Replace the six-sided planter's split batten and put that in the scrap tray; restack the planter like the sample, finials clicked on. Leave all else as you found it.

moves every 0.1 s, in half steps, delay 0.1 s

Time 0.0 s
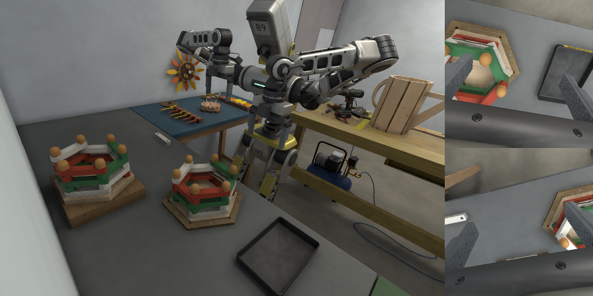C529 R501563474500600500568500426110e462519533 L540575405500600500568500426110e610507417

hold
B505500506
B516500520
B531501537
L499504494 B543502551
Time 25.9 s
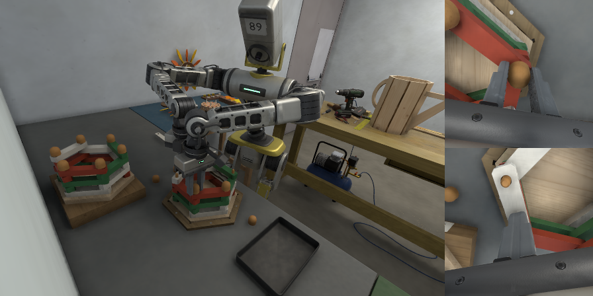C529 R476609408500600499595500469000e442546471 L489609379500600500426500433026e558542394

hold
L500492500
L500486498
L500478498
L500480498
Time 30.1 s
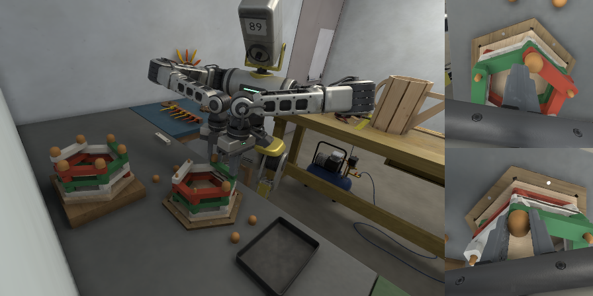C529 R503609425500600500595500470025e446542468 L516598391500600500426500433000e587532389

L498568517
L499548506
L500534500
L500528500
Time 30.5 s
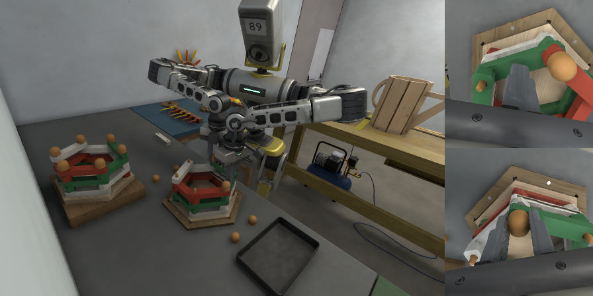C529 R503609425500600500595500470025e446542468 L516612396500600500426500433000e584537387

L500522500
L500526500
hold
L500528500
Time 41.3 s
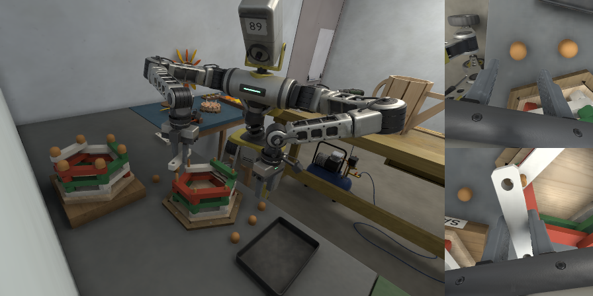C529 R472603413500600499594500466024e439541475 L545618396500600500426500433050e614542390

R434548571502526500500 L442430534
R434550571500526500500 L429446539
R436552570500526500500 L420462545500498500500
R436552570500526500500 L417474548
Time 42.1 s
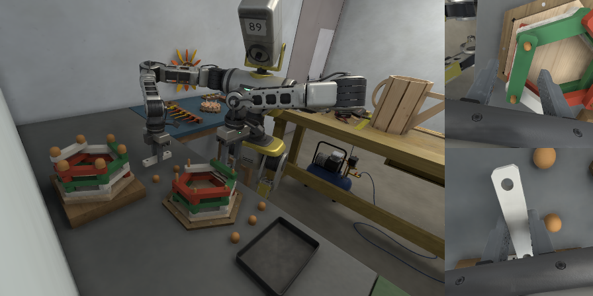C529 R444625443500600500574500432024e424551508 L514601414501600500427500432050e582530390

R474548529500510502500e497510523 L482498510
R490542511 L495500503
R498532500500502500500
R500522500500502500526
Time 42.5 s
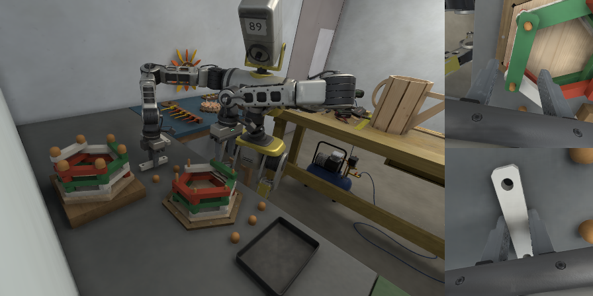C529 R439634448500600500569500428024e423554514 L511600416501600500428500431050e576530391

hold
R502502500
hold
hold
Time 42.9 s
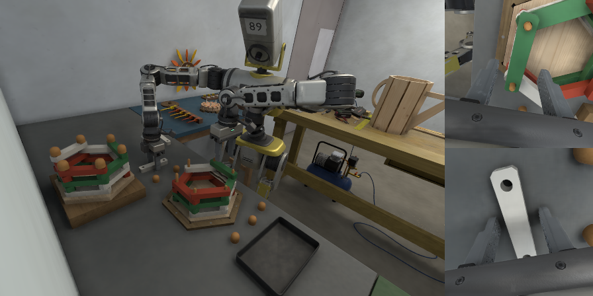C529 R439637448500600500569500427050e423555513 L511601416500600500428500431050e576530391

hold
L500510500
L500524498
L500544498
L500556500
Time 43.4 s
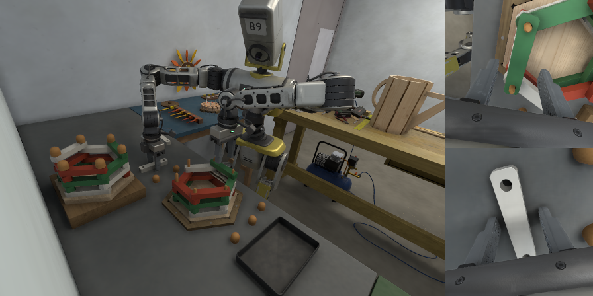C529 R439637448500600500569500427050e423555513 L511603416500600500428500431050e576531390

L502550500
L500532500
L500516500
hold
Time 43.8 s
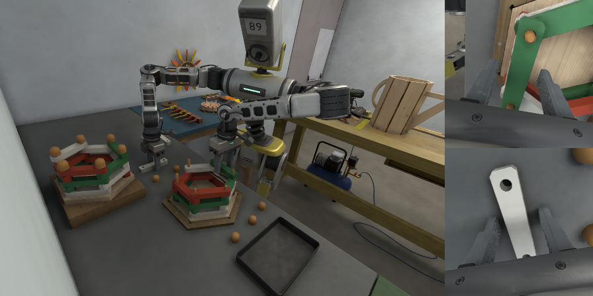C529 R439637448500600500569500427050e423555513 L511613416501600500428500431050e574536389

hold
L500500500500500500460
L500500500500500500460
L500500500500500500460
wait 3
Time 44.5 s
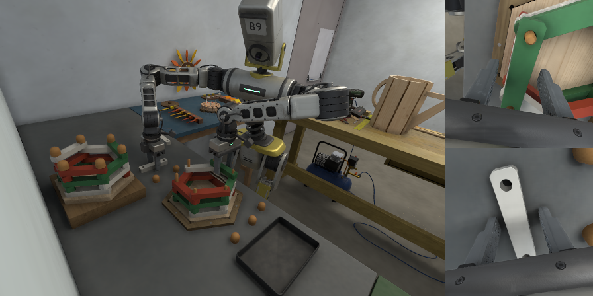C529 R439637448500600500569500427050e423555513 L511614416500600500428500431038e574537389

L500500500500500500476
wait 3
R500490500 L500486500e503484503
R500478500 L500472500
R500462500 L500456500
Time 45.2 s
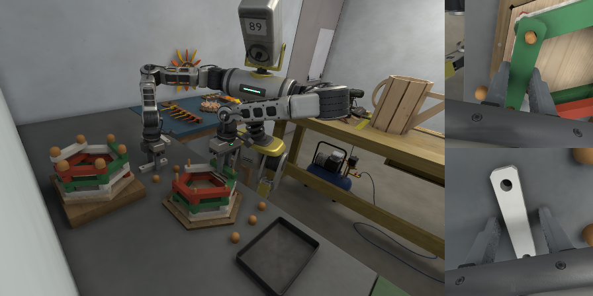C529 R439636448500600500569500427050e423555513 L511613416500600500428500431024e574536390

R501450498 L503446497
R516436482500504500500 L521454483500506500500
R533430464500510500500 L539470464500512500500
R551438445500514500500e509470442 L561490443500518500500
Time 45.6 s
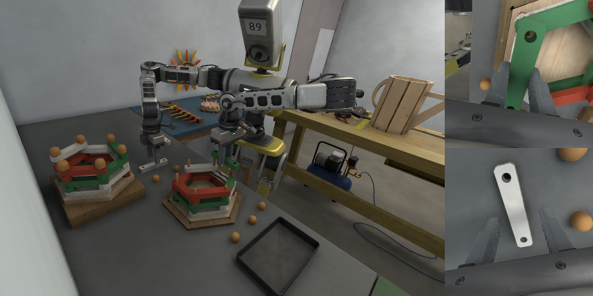C529 R440626447500600500568500426050e423552514 L512603415500600500426500432024e578531390

R564454432500516500500e516474420 L574506429500522500500
R571466426500516500500e523480413 L579516426500522500500
R572472423500516500500 L581520426500524500500
R572476423500518500500 L579520426500524500500e586524509
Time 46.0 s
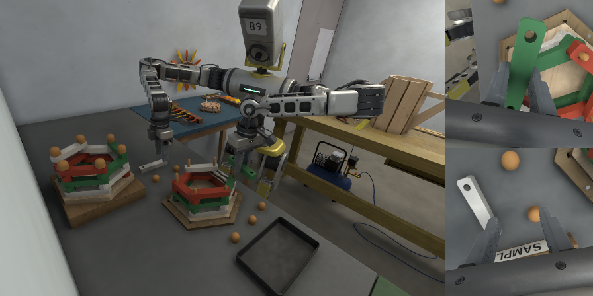C529 R453615433500600500559500419050e426546498 L527603401500600500417500444024e597534388

R572478422500518500500 L580522428500524498500e581520514
R572480422500516498500 L579520426498524499500e576522517
R572478422500516498500 L579520426500522500500e571524520
R572480423500518500500 L579522426500522500500e565526522
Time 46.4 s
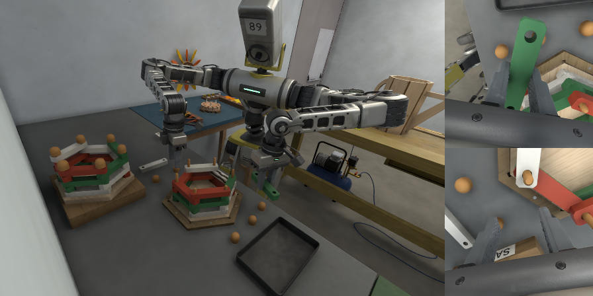C529 R469610416500600500548500412050e436544479 L545607385500600500408500460024e615539391

R572480423498518500500 L579520426498524500500e554522522
R572478423498516500500 L579520426498524499500e544518521
R572480423498516500500 L579520426500524498500e535516518
R572480422498516500500 L579520426500524500500e531514517
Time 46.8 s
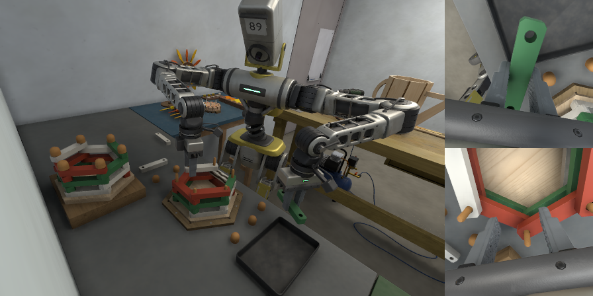C529 R485605399500600501536500407050e451543462 L562612369500600500403500476024e628544396

R567480427500516500500 L579520426498524500500
R553484445500512500500 L576526429498524500500
R535490463498508500500 L571538434500522500500
R514494480 L554562448500516498500
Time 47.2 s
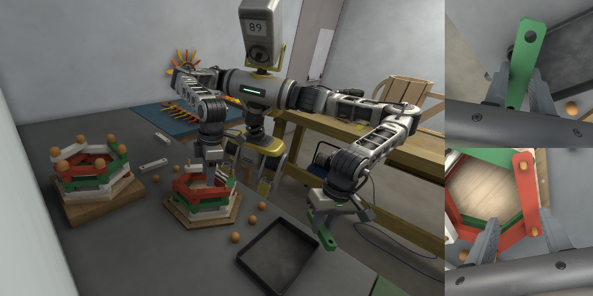C529 R499601384500600501526501403050e472544451 L579617353500600500400500493024e633548398

R503498493 L535580465498512499500
L517574484
L505554495e488510493
R500500500 L498534500e488502493
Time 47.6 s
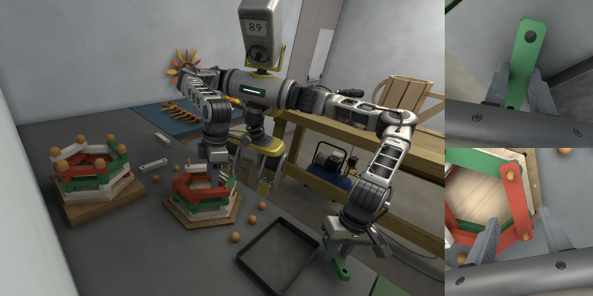C529 R501601382500600500524500403050e476544449 L588632345500600500400500502024e631552397

L498520500500500500526
L500510500
hold
hold
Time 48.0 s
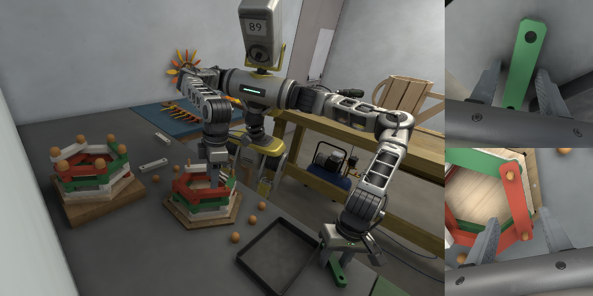C529 R501601382500600500524500403050e476544449 L588637344500600500400500502044e629553396

hold
hold
R500510500
R498524500500502500500
R498546500
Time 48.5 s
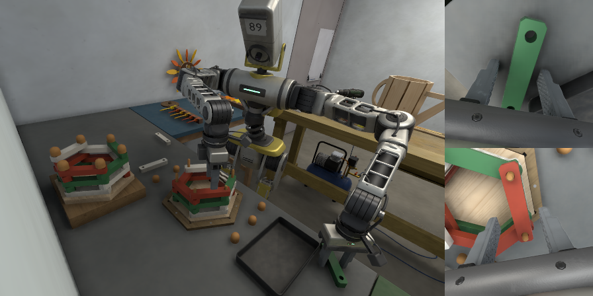C529 R501602382500600500524500403050e476545449 L588637344500600500400500502050e629553396

R500558500
R500548502
R500532500
R500516500
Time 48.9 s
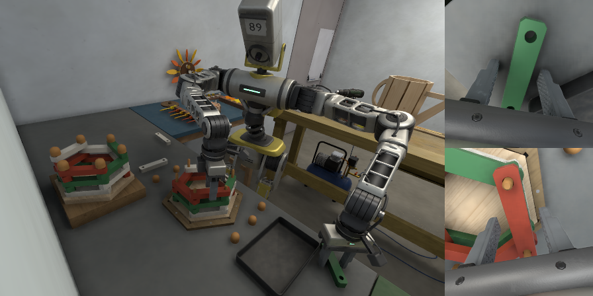C529 R501611382500600500523500403050e475550449 L588637344500600500400500502050e629553396

hold
hold
R500500500500500500460
R500500500500500500460
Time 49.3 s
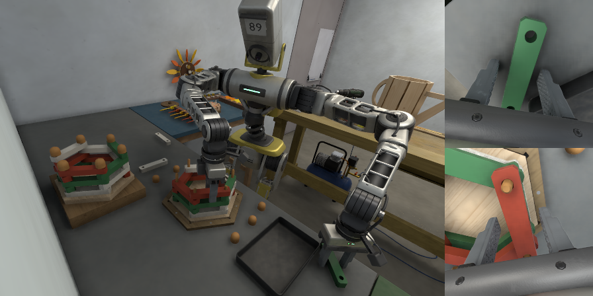C529 R501614382500600500523500403050e475551449 L588637344500600500400500502050e629553396

R500500500500500500462
hold
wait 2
R500486500 L500490500
R500472500 L500478500
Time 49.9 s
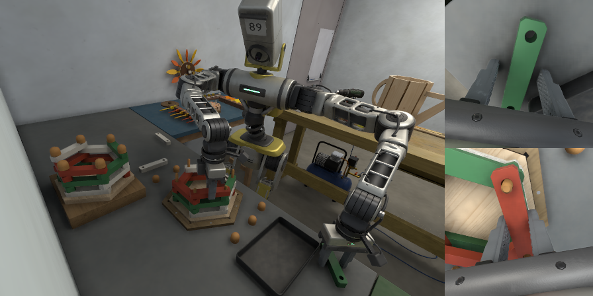C529 R501614382500600500523500403024e475551449 L588637344500600500400500502050e629553396

R500456500 L500462500
R497446505 L497452503
R491450525 L479448515500502500500
R483466551 L457450528500506500500
